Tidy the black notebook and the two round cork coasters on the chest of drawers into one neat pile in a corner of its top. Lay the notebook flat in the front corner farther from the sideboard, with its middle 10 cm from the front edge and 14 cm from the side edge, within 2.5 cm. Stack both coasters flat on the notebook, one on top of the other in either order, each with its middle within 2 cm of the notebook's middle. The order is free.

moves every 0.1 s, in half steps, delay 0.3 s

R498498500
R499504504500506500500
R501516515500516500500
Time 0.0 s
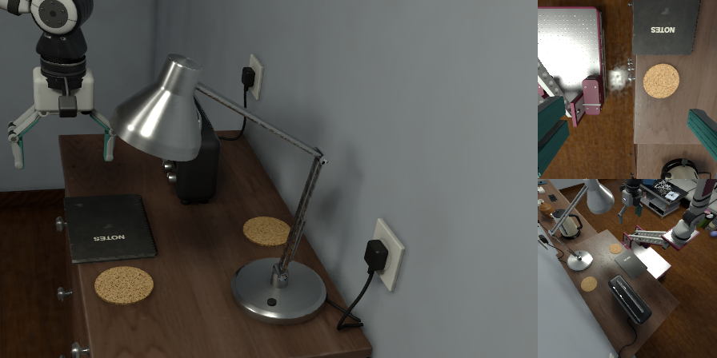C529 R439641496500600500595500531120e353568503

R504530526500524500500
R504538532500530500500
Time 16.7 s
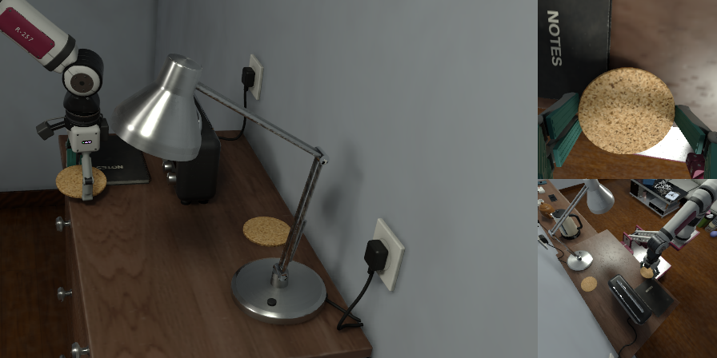C529 R430690566497599512539512409098e363580538

R502496517498498500500
R505496536496498499500
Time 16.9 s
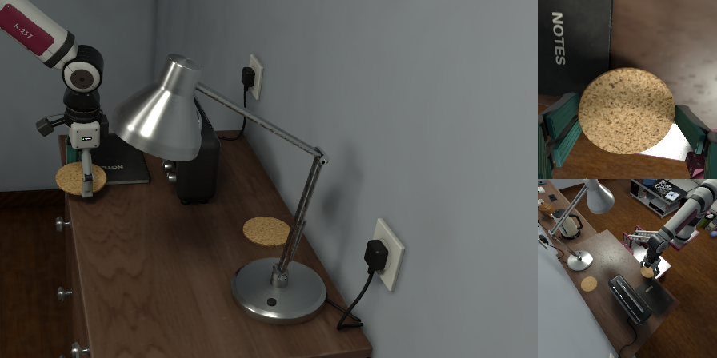C529 R430689566496599512539512409098e363580538

R510498560494496499500
R514498578493494496500
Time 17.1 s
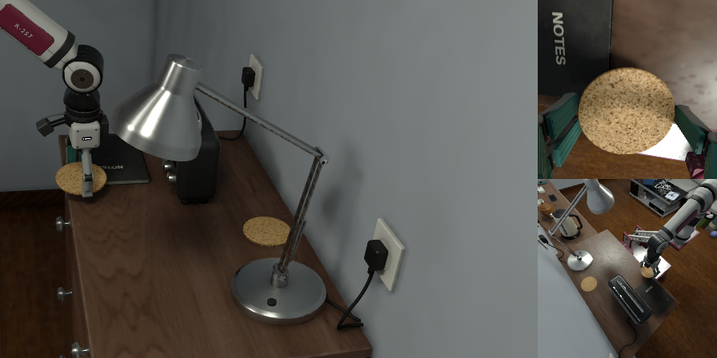C529 R430689566496599511539512409098e363580538

R514498592491492496500
R516498595493492496500
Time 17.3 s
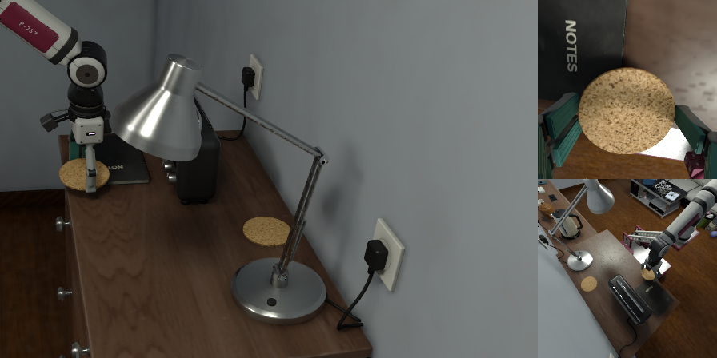C529 R431689571496599509540510409098e363581540

R517502591493494496500
R514506584495496497500
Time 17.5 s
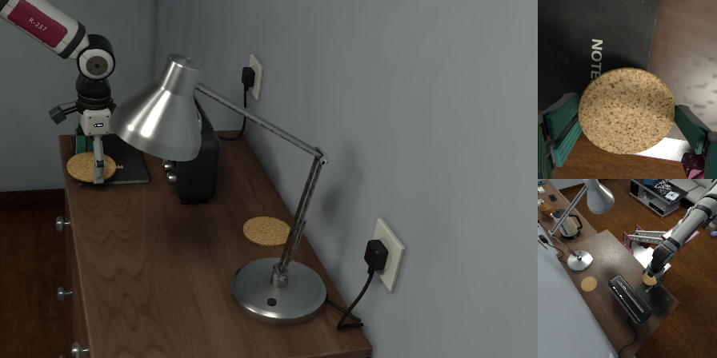C529 R433689581497600506542507410098e364584546

R509516562497496497500
R505524536
